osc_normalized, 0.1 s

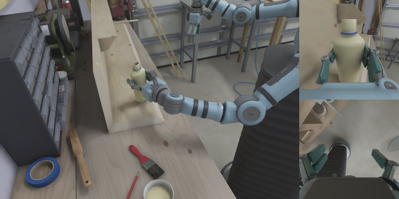R 553 -212 1126, 0 0 -100, 0 -100 0, 120. L 640 304 1151, 87 -49 -5, -49 -87 9, 65. Camera 239 951 1635, 38 -69 -62, -90 -44 -6

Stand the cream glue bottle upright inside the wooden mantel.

[0.000, 0.000, 0.000, 0.000, 0.000, 0.000, -1.00, 0.040, -0.049, -0.026, 0.040, -0.015, 0.001, -0.03]
